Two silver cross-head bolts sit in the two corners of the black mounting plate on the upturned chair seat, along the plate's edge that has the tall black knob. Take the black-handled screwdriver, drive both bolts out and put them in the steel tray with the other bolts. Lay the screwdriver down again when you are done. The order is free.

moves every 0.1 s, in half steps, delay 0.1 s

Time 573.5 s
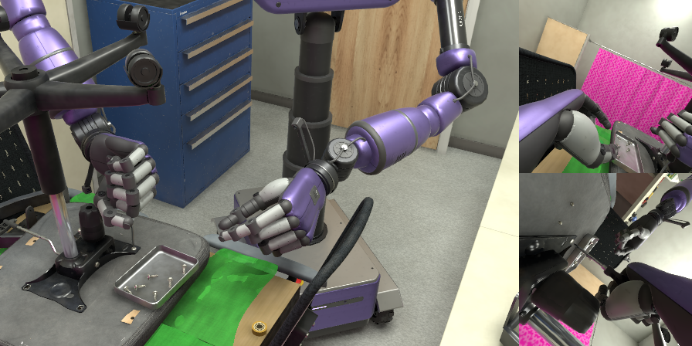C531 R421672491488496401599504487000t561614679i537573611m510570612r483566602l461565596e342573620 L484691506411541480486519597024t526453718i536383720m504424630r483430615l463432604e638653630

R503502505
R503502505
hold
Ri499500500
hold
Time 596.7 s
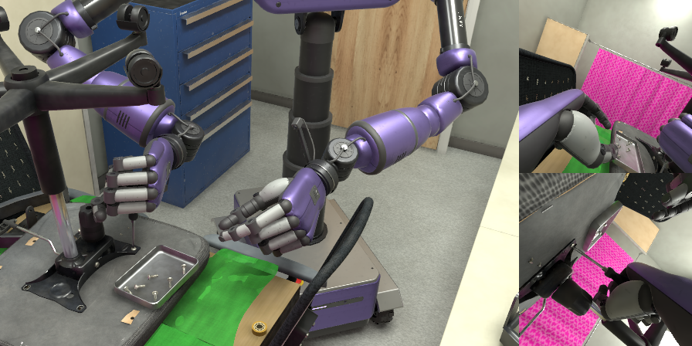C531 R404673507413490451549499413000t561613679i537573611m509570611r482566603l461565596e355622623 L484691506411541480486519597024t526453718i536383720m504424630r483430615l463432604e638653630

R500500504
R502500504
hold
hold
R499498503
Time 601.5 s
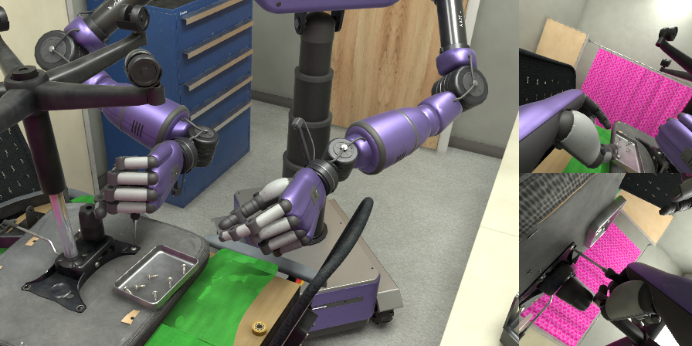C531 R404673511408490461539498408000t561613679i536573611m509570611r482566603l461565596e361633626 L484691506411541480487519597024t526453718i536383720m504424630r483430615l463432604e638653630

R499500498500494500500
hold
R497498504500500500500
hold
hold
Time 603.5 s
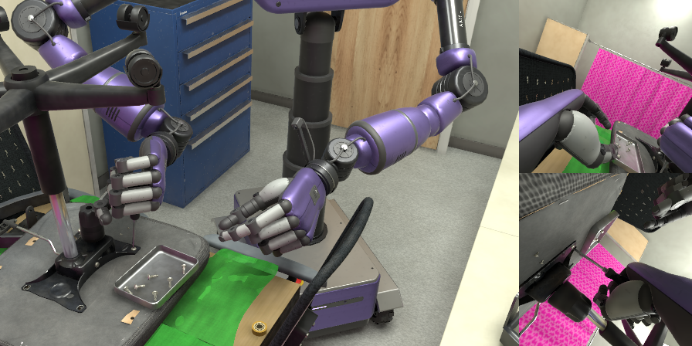C531 R407673504422491438562501422000t561614679i536573611m509570611r482566603l461565596e350615626 L484691506411541480486519597024t526453718i536383720m504424630r483430615l463432604e638653630

hold
R503500494502490499500
R508500489503480501500
R503498494503484501500
R500498500502492499500
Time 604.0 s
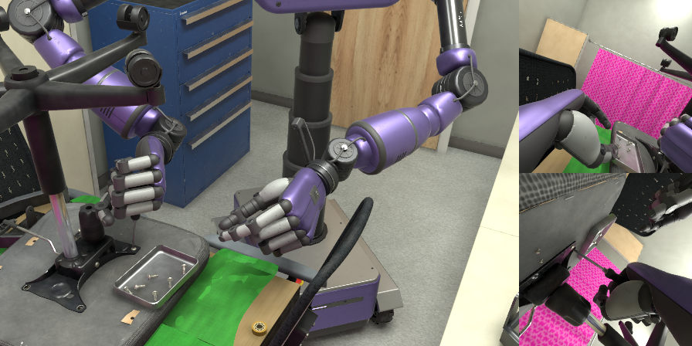C531 R408673502428491431569502428000t561613679i536573611m509570611r482566603l461565596e348608625 L484691506411541480487519597024t526453718i536383720m504424630r483430615l463432604e638653630

hold
hold
R500498500500498500500
R504498495500490500500
R507498492503480501500
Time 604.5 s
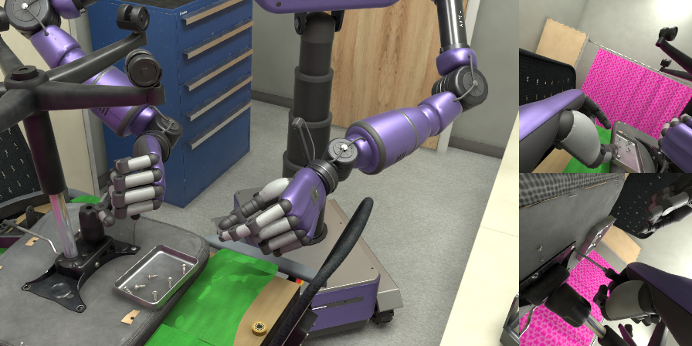C531 R409673501431492428572502431000t561613679i536573611m509570611r482566603l461565596e347606625 L484691506411541480486519597024t526453718i536383720m504424630r483430615l463432604e638653630

R504500495503484501500
hold
hold
R498498501
hold
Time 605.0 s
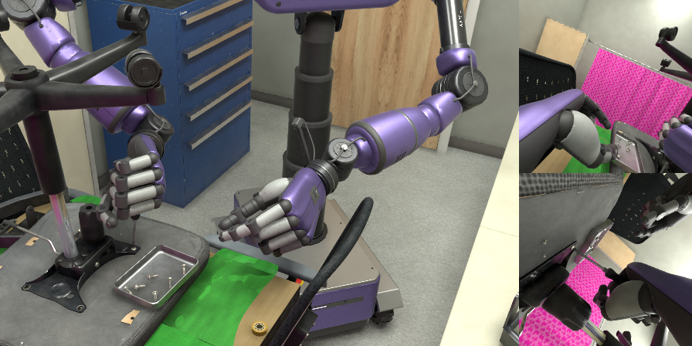C531 R410674499436493423577503436000t561613679i536573611m509570611r482566603l461565596e345601625 L484691506411541480486519597024t526453718i536383720m504424630r483430615l463432604e638653630

hold
R500500500
hold
hold
hold
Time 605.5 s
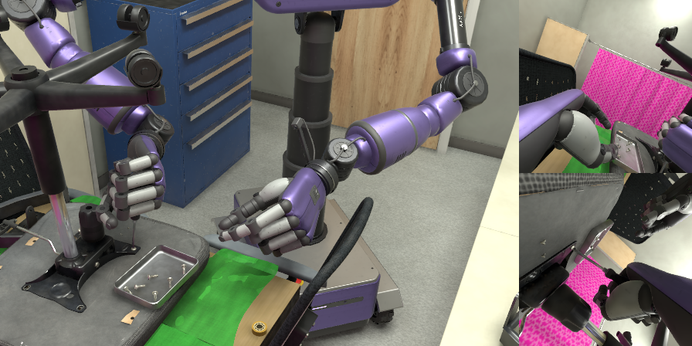C531 R411674499436493423577503436000t561613679i536573611m509570611r482566603l461565596e346601625 L484691506411541480486519597024t526453718i536383720m504424630r483430615l463432604e638653630

hold
hold
R500498500
hold
Ri501500499
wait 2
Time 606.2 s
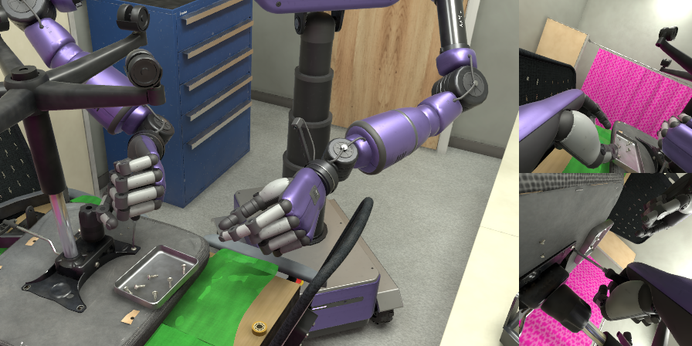C531 R411674499436493423577503436000t561613679i537573611m509570611r482566603l461565596e346601625 L484691506411541480486519597024t526453718i536383720m504424630r483430615l463432604e638653630

hold
R499498503
Ri499500500
R499496503
hold
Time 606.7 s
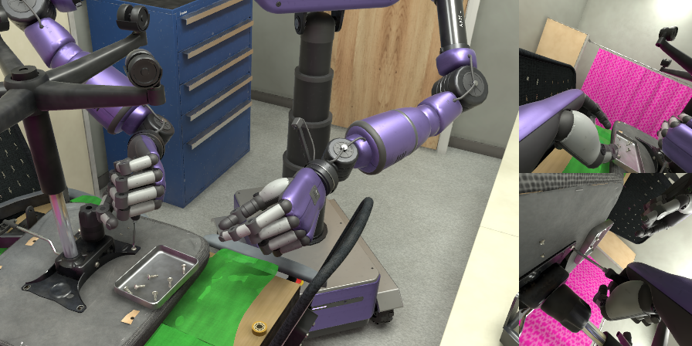C531 R411674499436493423577504436000t561613679i536573611m509570611r482566603l461565596e346601625 L484691506411541480486519597024t526453718i536383720m504424630r483430615l463432604e638653630

hold
hold
R501498502
hold
R500498500
hold
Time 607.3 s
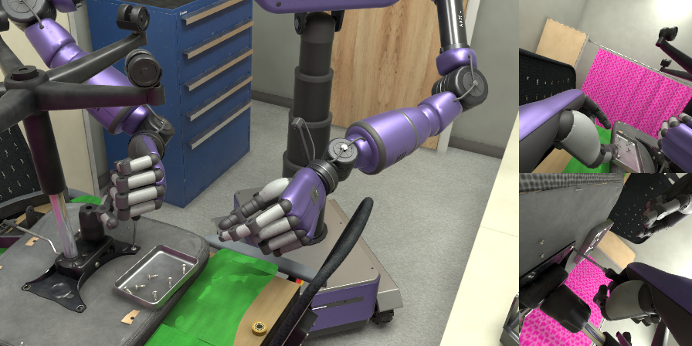C531 R411674499436492423577503436000t561613679i536573611m509570611r482566603l461565596e346602625 L484691506411541480486519597024t526453718i536383720m504424630r483430615l463432604e638653630

hold
hold
hold
R499500503i501500500
hold
R497500504
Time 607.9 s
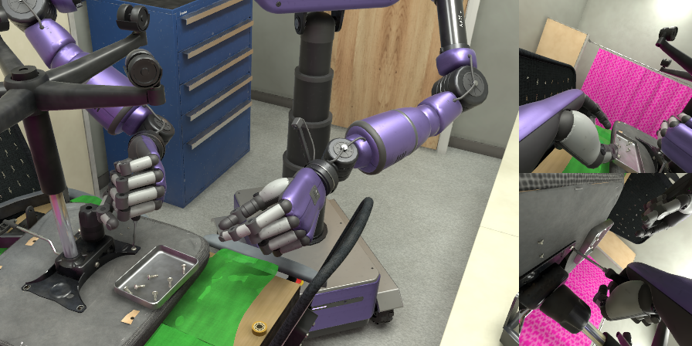C531 R411674498436492423577503436000t561613679i536573611m509570611r482566603l461565596e346602625 L484691506411541480486519597024t526453718i536383720m504424630r483430615l463432604e638653630

R497500504
hold
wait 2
R497498504499500498500i499500500
R496498505498500496500
R494500506495500496500
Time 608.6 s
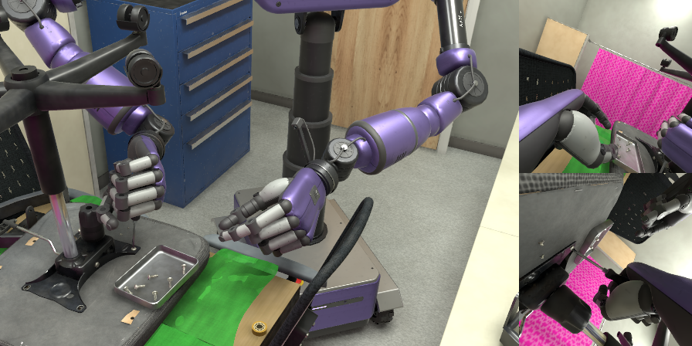C531 R411674499436494423577502436000t561613679i536573611m509570611r482566603l461565596e346601625 L484691506411541480486519597024t526453718i536383720m504424630r483430615l463432604e638653630

R491500505495500496500
R491500505497500495500
R494498506497500495500
R496498505
R496498505499500498500
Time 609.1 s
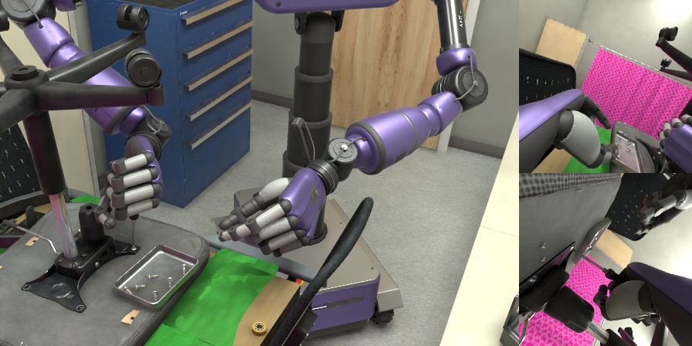C531 R409674499436495423577497436000t561613679i536574611m509570611r482566603l461565596e345601625 L484691506411541480486519597024t526453718i536383720m504424630r483430615l463432604e638653630

Ri501500500
hold
hold
R495498507498510501500
R490498512498518501500
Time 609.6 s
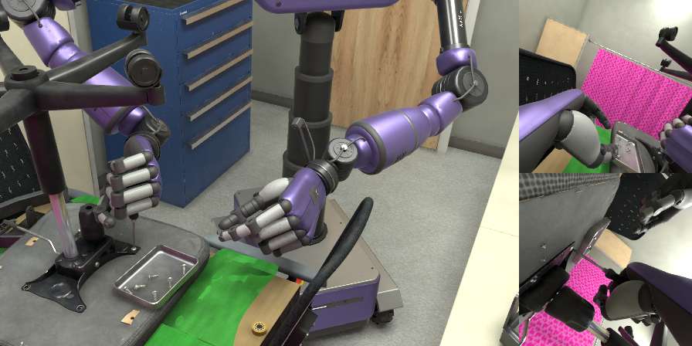C531 R409674500436495423577496436000t561613679i536573611m509570611r482566603l461565596e346602625 L484691506411541480486519597024t526453718i536383720m504424630r483430615l463432604e638653630

R495500512499514498500
hold
hold
R499498503498500501500
hold
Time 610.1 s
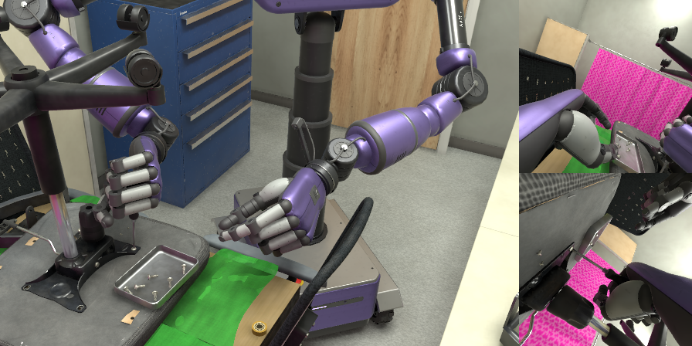C531 R407674501430495429571496430000t561613679i536573611m509570611r482566603l461565596e347606626 L484691506411541480486519597024t526453718i536383720m504424630r483430615l463432604e638653630

hold
R497498504500502500500i499500499
R495498507500510500500e517536493
R493498513498518501500e524554494
R497498511e521550498
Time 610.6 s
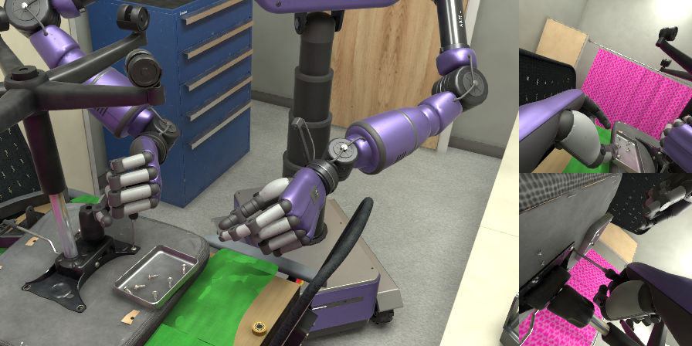C531 R406674502427494432568496427000t561613679i536574611m509570611r482566603l461565596e348610626 L484691506411541480486519597024t526453718i536383720m504424630r483430615l463432604e638653630

Re515534499
R497498504
Ri501499500
hold
hold
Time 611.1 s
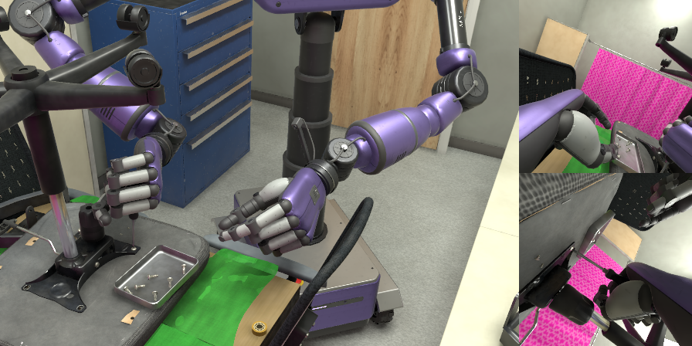C531 R406674503424494435565495424000t561613679i536573611m509570611r482566603l461565596e349611626 L484691506411541480486519597024t526453718i536383720m504424630r483430615l463432604e638653630

R496498509497510499500
R493498513497520499500
R497500511
hold
hold
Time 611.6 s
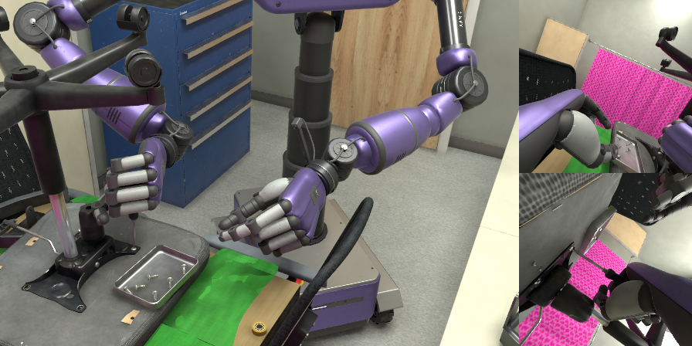C531 R405674505419493442558494419000t561613679i536573611m509570611r482566603l461565596e352618627 L484691506411541480486519597024t526453718i536383720m504424630r483430615l463432604e638653630

hold
R496498509498510501500
R494498514498518501500
R496500514500514500500i500501500
R498500508500506500500
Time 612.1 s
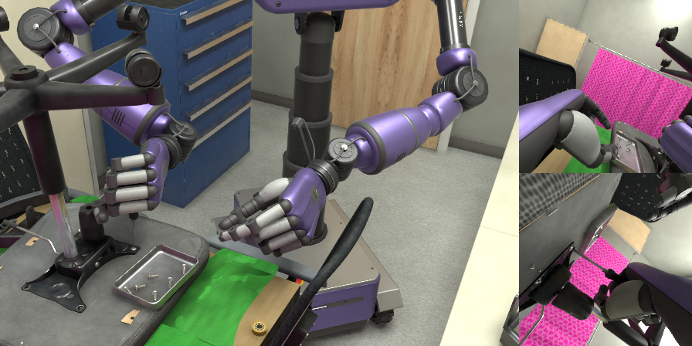C531 R404674507415493449552494415000t561614678i536573611m509570611r482566603l461565596e354623627 L484691506411541480486519597024t526453718i536383720m504424630r483430615l463432604e638653630

hold
Ri499500500
hold
R498500508498506501500
R496500514498514501500i500499500
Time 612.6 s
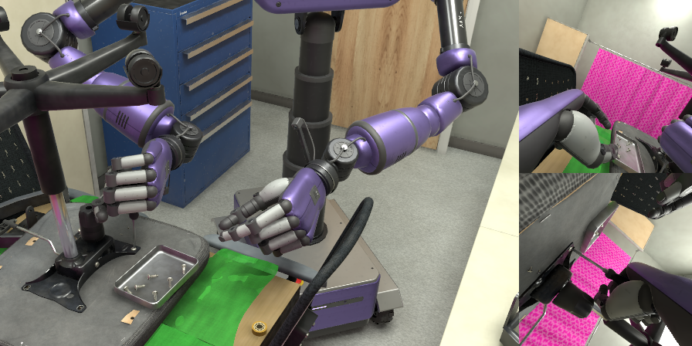C531 R404674508413493450550493414000t560615678i535574611m509570611r482566603l461565596e356625627 L484691506411541480486519597024t526453718i536383720m504424630r483430615l463432604e638653630

R496500514498514501500
hold
R498502505501502502500i501499500
hold
hold
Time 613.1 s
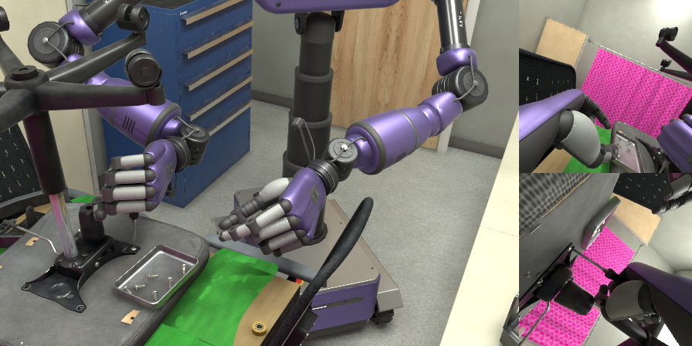C531 R403674510410493458543492410000t560614678i536573611m509570611r482566603l461565596e359630627 L484691506411541480486519597024t526453718i536383720m504424630r483430615l463432604e638653630

R497502511500508500500
R495502516498516501500
R496502514498514501500
hold
R498502505501500502500
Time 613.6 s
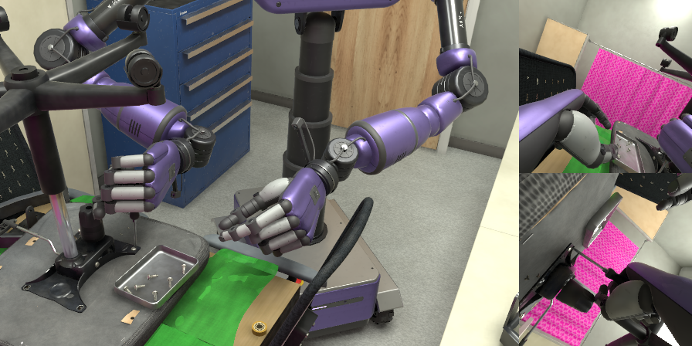C531 R403674512406493466535491407000t560614678i536573611m509570611r482566603l461565596e362636627 L485691506411541480486519597024t526453718i536383720m504424630r483430615l463432604e638653630

hold
hold
R505496502502498508500e516512483
R513492500502496512500
R513492491503486510500
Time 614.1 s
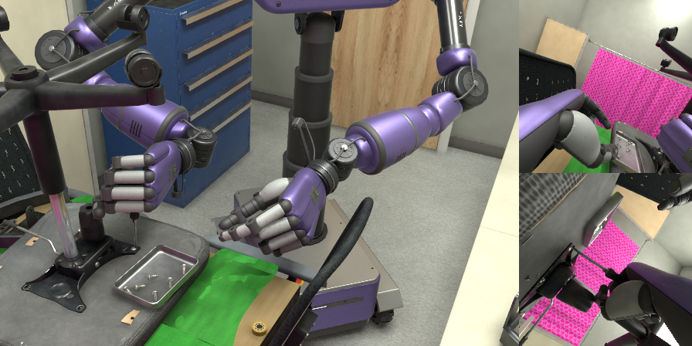C531 R404673512407490465535494407000t561614679i536573611m509570611r482566603l461565596e363636626 L484691506411541480486519597024t526453718i536383720m504424630r483430615l463432604e638653630

R507494483505474504500
R503496480504468500500
R503498480504466500500
R508500480504466500500
R508498480504466500500
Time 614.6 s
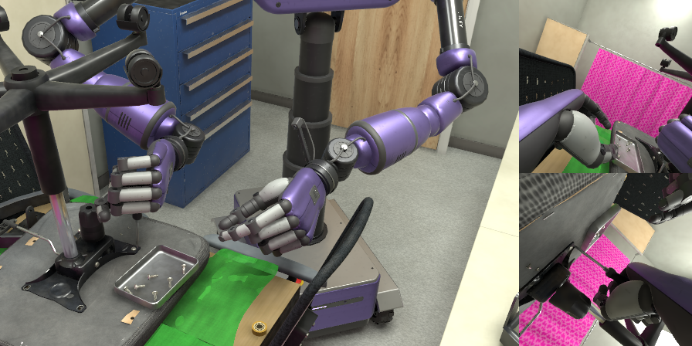C531 R407673505418488444557498418000t561613679i536573611m509570611r482566603l461565596e353619626 L484691506411541480487519597024t526453718i536383720m504424630r483430615l463432604e638653630

R508498482506466499500
R509498484506468499500
R506498490504480498500i499500499
hold
hold
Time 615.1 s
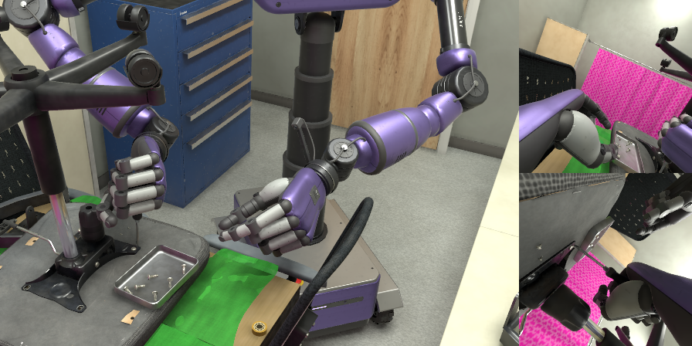C531 R410673500434491426575500434000t561613679i536573611m509570611r482566603l461565596e347605625 L484691506411541480487519597024t526453718i536383720m504424630r483430615l463432604e638653630

R499496503502500499500
hold
hold
Ri501500500
hold
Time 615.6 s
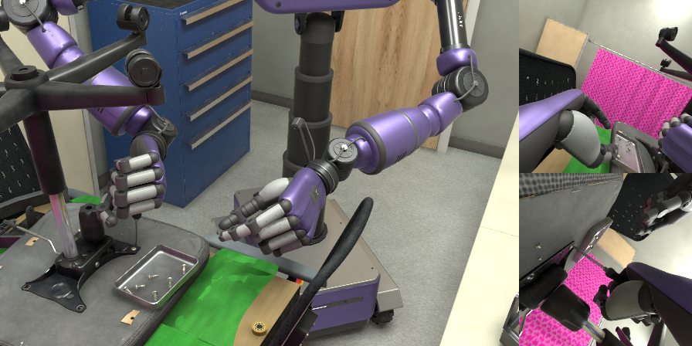C531 R410673500434491425575501434000t561613679i535573611m509570611r482566603l461565596e346604625 L484691506411541480486519597024t526453718i536383720m504424630r483430615l463432604e638653630

Le493486488
hold
L500500500499500498500e496478480
R499498503 L500506496496500493500e490478478
R499496503 L502510487491500487500e483484482
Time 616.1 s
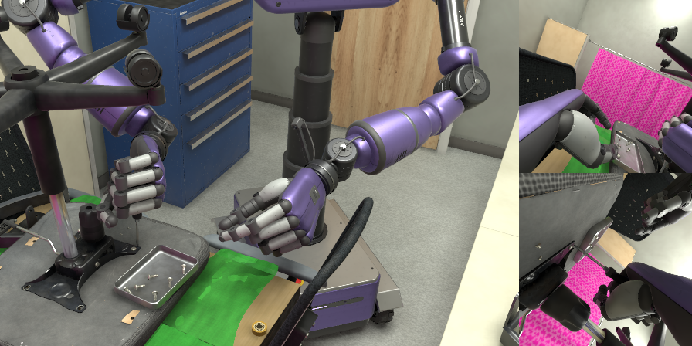C531 R410673500434491425575501434000t561613679i536573611m509570611r482566603l461565596e347604625 L485692506412542479486520597024t526453718i536383720m504424630r483430615l463432604e639650627

R499494503 L501516486489500483500e479484482
L504516482487498480500e477484483
R498494501 L505516479485498476500e476480481
L504518478484498474500e472482481
L503518476483498473500e466486487
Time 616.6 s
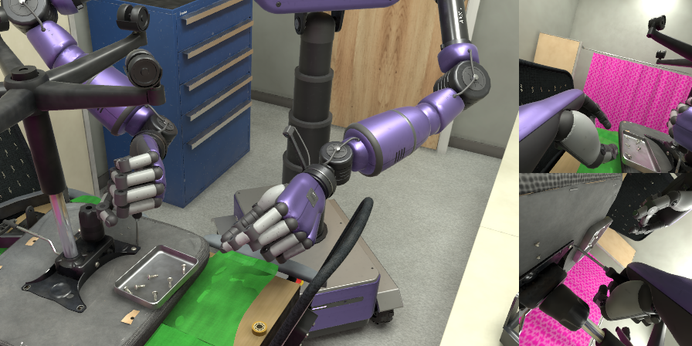C531 R410672500434491425575501434000t561613679i536573611m509570611r482566603l461565596e346603625 L486698500420554473490534594024t526453718i536383720m504424630r483430615l463432604e635646623

R498498501 L501516477482498471500
L503512476481496469500
R497498499 L500510475479496468500
Ri499501500 L498508476479498468500
R496498500 L497504477480498467500
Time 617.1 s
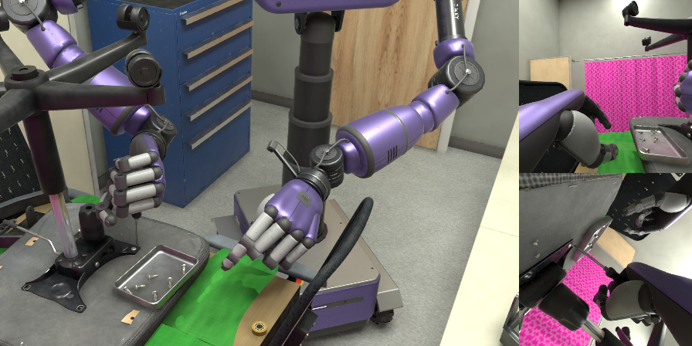C531 R410672499434491425575501434000t561613679i536573611m509570611r482566603l461565596e346603624 L487703492438567460501551586024t526453718i536383720m504424630r483430615l463432604e628642619

L494500480480496467500
R498498501 L492498481479496468500e447494499
R498498501 L490496485480498470500e449492498
R497498499i501500500 L491496487482498471500e450478488
R497498499 L489492488482496475500e450474488
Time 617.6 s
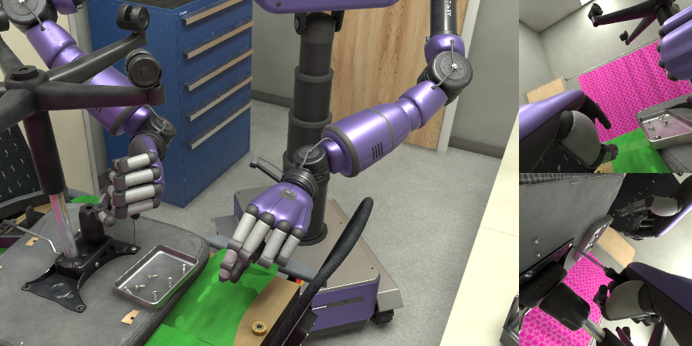C531 R410672499434491425575501434000t561614679i535574611m509570611r482566603l461565596e346603624 L487704485459573446516565575024t526453718i536383720m504424630r483430615l463432604e618637616

Ri501499500 L488494490485498476500
L487492493486498478500
R499496503 L490490494488498482500
L490492498490498485500
L491492500492500489500
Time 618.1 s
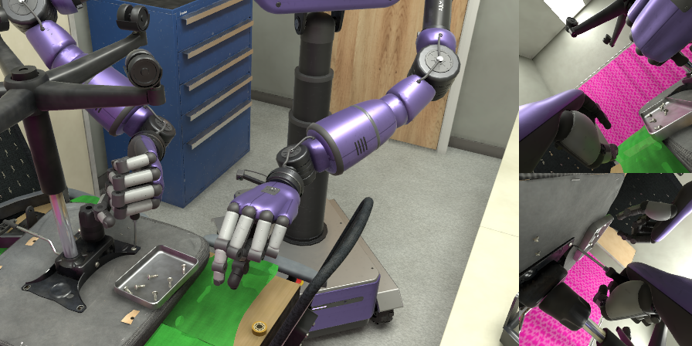C531 R409672498434491425575501434000t561614679i536573611m509570611r482566603l461565596e346603624 L486703481475572435528570566024t526453718i536383720m504424630r483430615l463432604e609634615

L495494503496500493500
hold
hold
hold
hold
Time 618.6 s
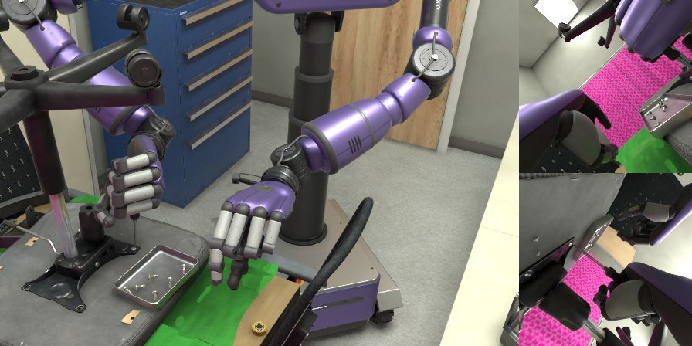C531 R409672498434491425575501434000t561614679i536573611m509570611r482566603l461565596e346603624 L485702481478571433531570564024t526453718i536383720m504424630r483430615l463432604e608633615

Ri499500500
hold
hold
R500498500500496500500
R502498499500492500500
R504498498502488499500
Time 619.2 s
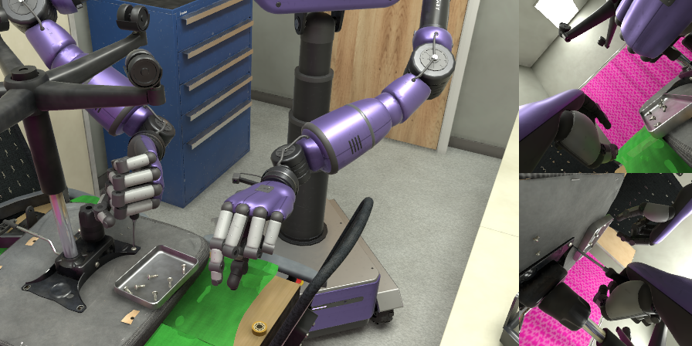C531 R410672498435491424576501435000t561614679i535573611m509570611r482566603l461565596e346601624 L485702481478571433531570564024t526453718i536383720m504424630r483430615l463432604e608633615

R508496494502482499500i501500500
R510494490503476501500 L500496504
R515496490503470501500
R517496489503466501500
R519498490504464500500
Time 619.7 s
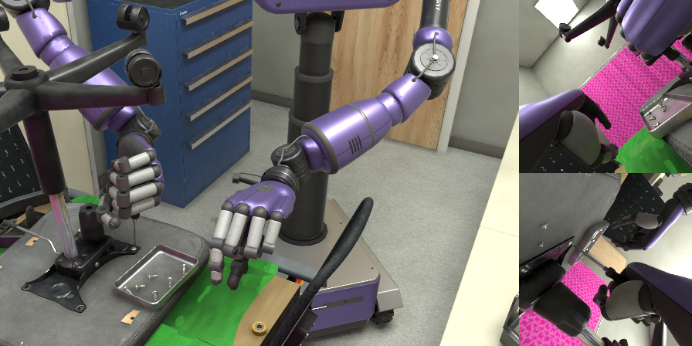C531 R414672495452492412588502452000t561614679i536573611m509570611r482566603l461565596e343589623 L485702481478571433531570564024t526453718i536383720m504424630r483430615l463432604e608633615

R519498490504462500500
R520500491504462500500
R520500494504466500500
R516500496504470503500
R515500499504472503500
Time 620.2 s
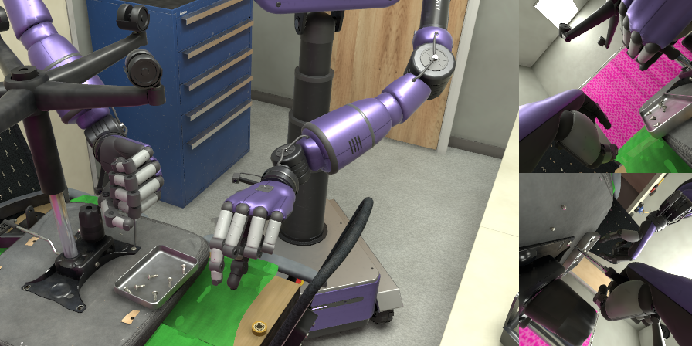C531 R422672491483494402598502483000t561614679i536573611m509570611r482566603l461565596e342577621 L485702481478571433531570564024t526453718i536383720m504424630r483430615l463432604e608633615

R513500500503478501500
R509500500503484501500
R504498500503490501500 L499498503
R503498501i499500500
hold
